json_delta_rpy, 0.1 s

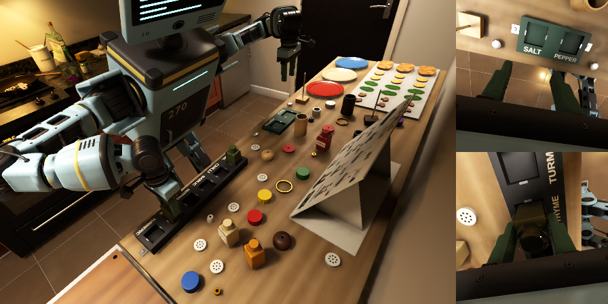R 343 -332 912, 1 0 -100, -100 2 -1, 44. L 344 378 1040, 1 0 -100, -2 -100 0, 55. Base. Camera 805 -542 1479, -53 56 -64, 78 62 -10

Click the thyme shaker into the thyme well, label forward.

{"right": {"position": {"x": 0.2, "y": -0.2, "z": -1.6}, "grip": 0.32}}
